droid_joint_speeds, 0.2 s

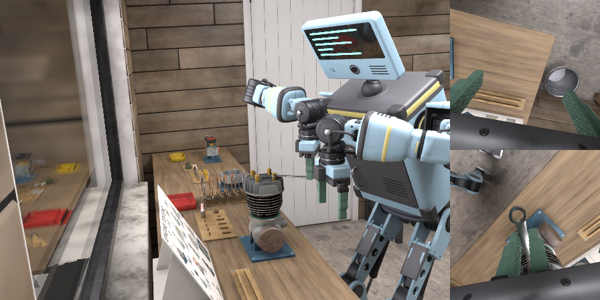R joints 139 15 -98 109 110 -83 144, 387 -9 278, -2 -2 -100, 80 60 -3, 12. L joints 121 43 -83 102 95 -98 40, 506 206 265, 0 -1 -100, 34 94 -1, 110. Torso joints 403. Base. Camera 1253 959 672, -48 -84 -23, -86 51 -6

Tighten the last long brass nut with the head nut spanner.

[0.05, -0.18, -0.16, -0.45, 0.10, 0.08, 0.61, 1.00, 0.00, -0.01, 0.00, -0.01, 0.00, 0.00, 0.00, 0.00, -0.001, 0.000, 0.000, 0.00]
